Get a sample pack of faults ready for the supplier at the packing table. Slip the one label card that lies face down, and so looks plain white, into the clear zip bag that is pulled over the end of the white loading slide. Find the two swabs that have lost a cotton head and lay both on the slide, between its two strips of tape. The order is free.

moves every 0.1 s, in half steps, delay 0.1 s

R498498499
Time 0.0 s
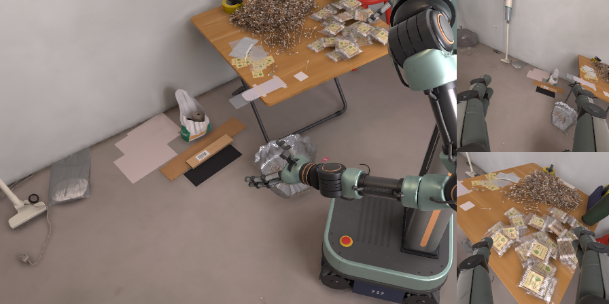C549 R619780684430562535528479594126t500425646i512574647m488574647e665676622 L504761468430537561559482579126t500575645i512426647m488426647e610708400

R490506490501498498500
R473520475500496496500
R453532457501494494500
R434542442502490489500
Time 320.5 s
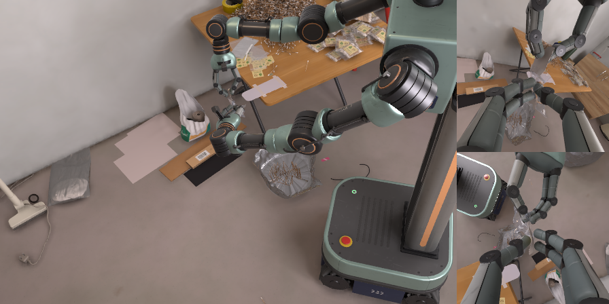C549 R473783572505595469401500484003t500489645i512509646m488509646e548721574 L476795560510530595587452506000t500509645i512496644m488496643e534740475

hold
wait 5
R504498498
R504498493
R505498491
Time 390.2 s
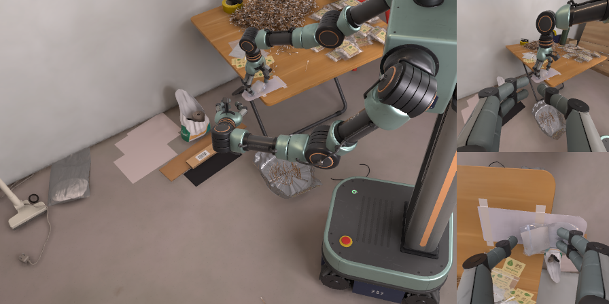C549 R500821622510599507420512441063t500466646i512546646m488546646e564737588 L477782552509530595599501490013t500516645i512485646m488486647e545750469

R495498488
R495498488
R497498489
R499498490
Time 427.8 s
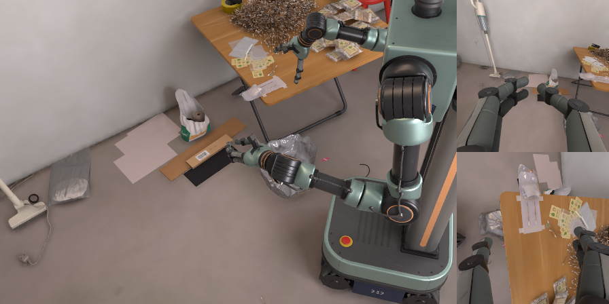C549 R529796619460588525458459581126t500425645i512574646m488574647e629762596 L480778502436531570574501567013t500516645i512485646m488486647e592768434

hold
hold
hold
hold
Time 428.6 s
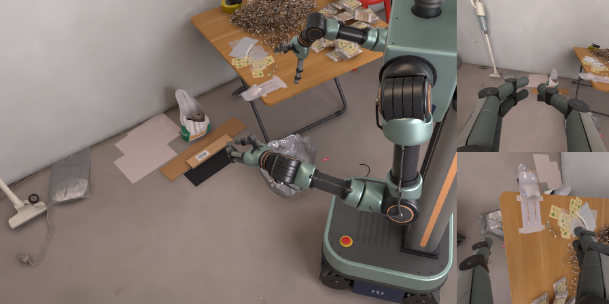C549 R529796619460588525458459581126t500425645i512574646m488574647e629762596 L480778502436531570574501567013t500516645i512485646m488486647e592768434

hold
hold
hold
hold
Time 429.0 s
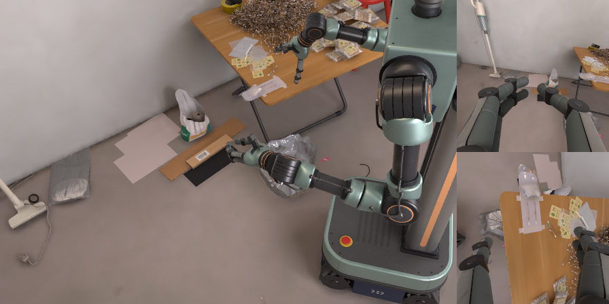C549 R529796619460588525458459581126t500425645i512574646m488574647e629762596 L480778502436531570574501567013t500516645i512485646m488486647e592768434

hold
hold
hold
hold
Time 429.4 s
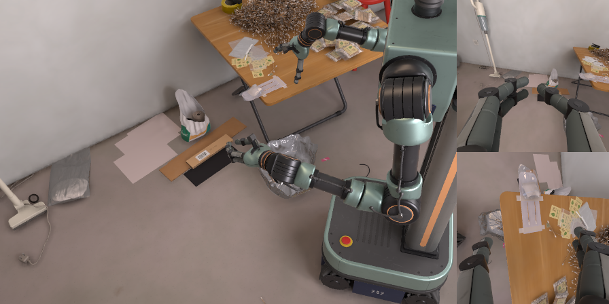C549 R529796619460588525458459581126t500425645i512574646m488574647e629762596 L480778502436531570574501567013t500516645i512485646m488486647e592768434

hold
hold
hold
hold
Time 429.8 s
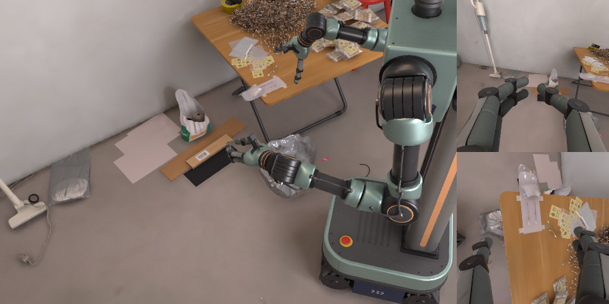C549 R529796619460588525458459581126t500425645i512574646m488574647e629762596 L480778502436531570574501567013t500516645i512485646m488486647e592768434

hold
hold
hold
hold
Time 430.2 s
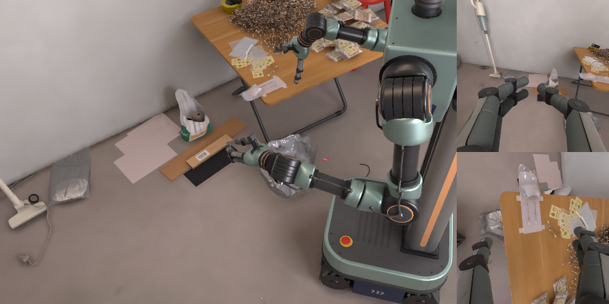C549 R529796619460588525458459581126t500425645i512574646m488574647e629762596 L480778502436531570574501567013t500516645i512485646m488486647e592768434

hold
hold
hold
hold
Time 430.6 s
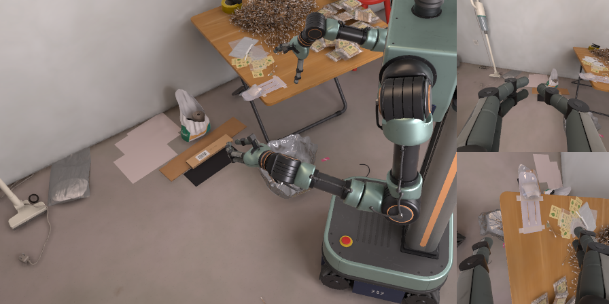C549 R529796619460588525458459581126t500425645i512574646m488574647e629762596 L480778502436531570574501567013t500516645i512485646m488486647e592768434

hold
hold
hold
hold
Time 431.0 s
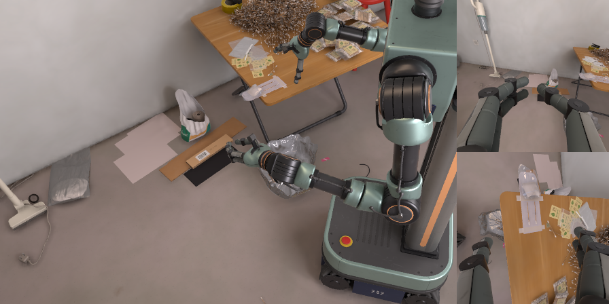C549 R529796619460588525458459581126t500425645i512574646m488574647e629762596 L480778502436531570574501567013t500516645i512485646m488486647e592768434

hold
hold
hold
hold
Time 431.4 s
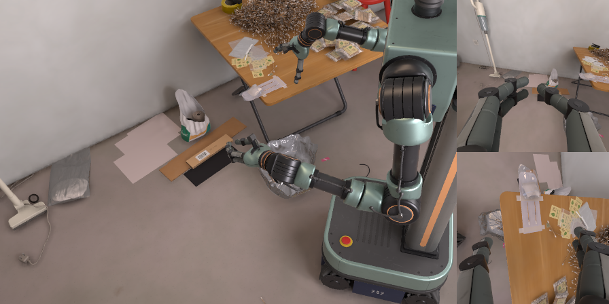C549 R529796619460588525458459581126t500425645i512574646m488574647e629762596 L480778502436531570574501567013t500516645i512485646m488486647e592768434

hold
hold
hold
hold
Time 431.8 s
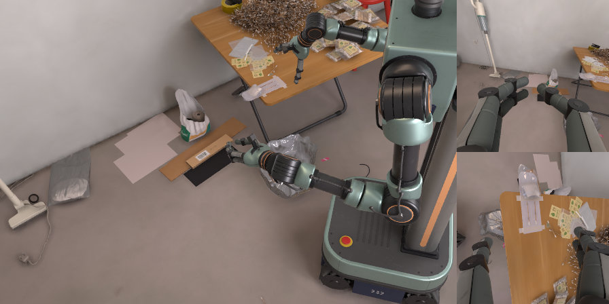C549 R529796619460588525458459581126t500425645i512574646m488574647e629762596 L480778502436531570574501567013t500516645i512485646m488486647e592768434

hold
hold
hold
hold
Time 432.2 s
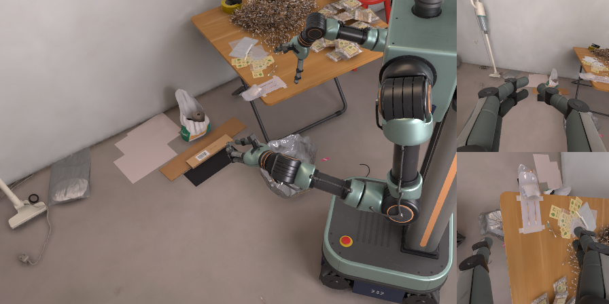C549 R529796619460588525458459581126t500425645i512574646m488574647e629762596 L480778502436531570574501567013t500516645i512485646m488486647e592768434

hold
hold
hold
hold
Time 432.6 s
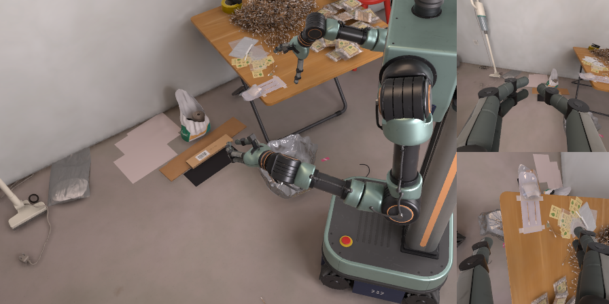C549 R529796619460588525458459581126t500425645i512574646m488574647e629762596 L480778502436531570574501567013t500516645i512485646m488486647e592768434

hold
hold
hold
hold
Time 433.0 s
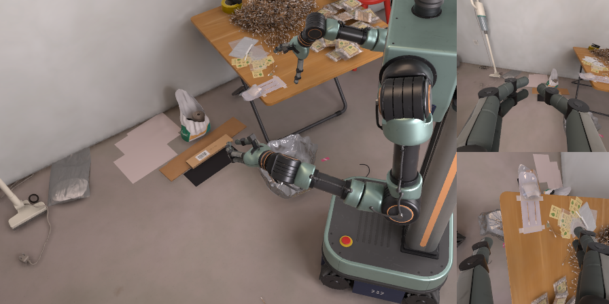C549 R529796619460588525458459581126t500425645i512574646m488574647e629762596 L480778502436531570574501567013t500516645i512485646m488486647e592768434

hold
hold
hold
hold
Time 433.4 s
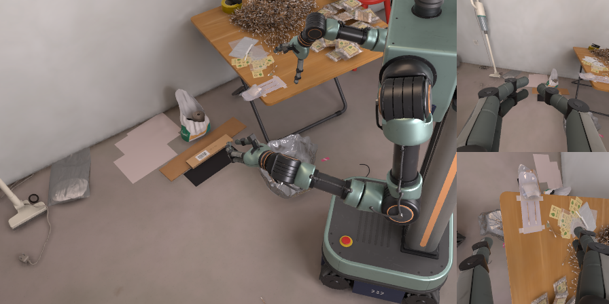C549 R529796619460588525458459581126t500425645i512574646m488574647e629762596 L480778502436531570574501567013t500516645i512485646m488486647e592768434

hold
hold
hold
hold
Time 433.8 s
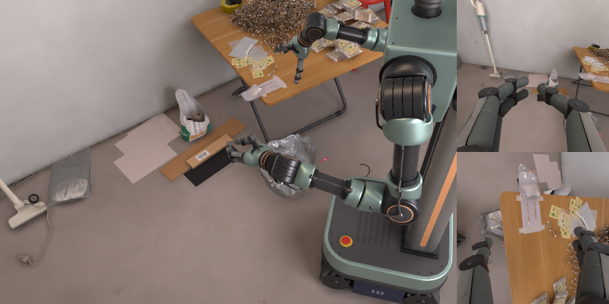C549 R529796619460588525458459581126t500425645i512574646m488574647e629762596 L480778502436531570574501567013t500516645i512485646m488486647e592768434

hold
hold
hold
hold
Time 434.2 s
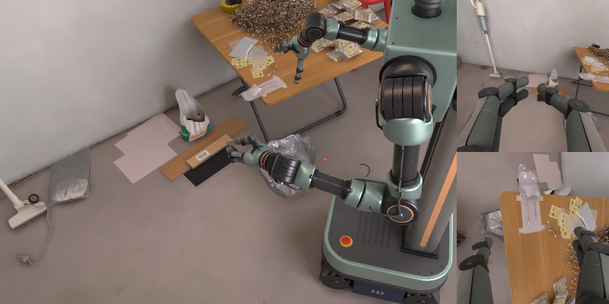C549 R529796619460588525458459581126t500425645i512574646m488574647e629762596 L480778502436531570574501567013t500516645i512485646m488486647e592768434

hold
hold
hold
hold
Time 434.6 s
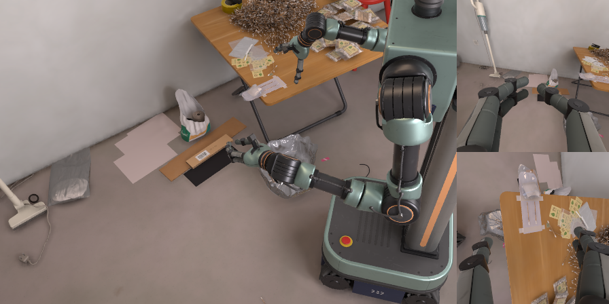C549 R529796619460588525458459581126t500425645i512574646m488574647e629762596 L480778502436531570574501567013t500516645i512485646m488486647e592768434

hold
hold
hold
hold
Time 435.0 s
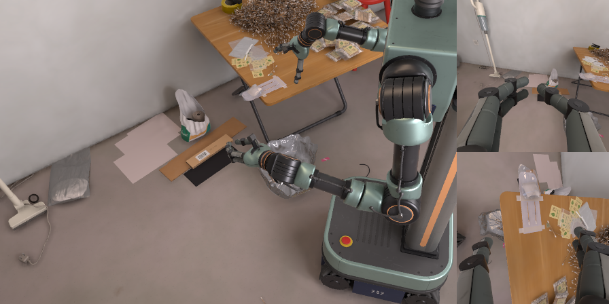C549 R529796619460588525458459581126t500425645i512574646m488574647e629762596 L480778502436531570574501567013t500516645i512485646m488486647e592768434

hold
hold
hold
hold
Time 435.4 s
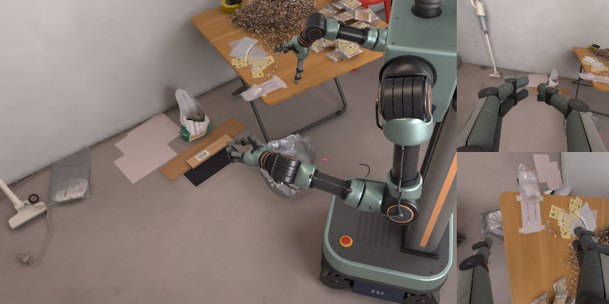C549 R529796619460588525458459581126t500425645i512574646m488574647e629762596 L480778502436531570574501567013t500516645i512485646m488486647e592768434

hold
hold
hold
hold
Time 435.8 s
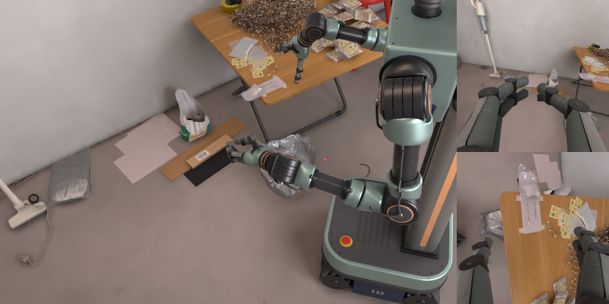C549 R529796619460588525458459581126t500425645i512574646m488574647e629762596 L480778502436531570574501567013t500516645i512485646m488486647e592768434

hold
hold
hold
hold
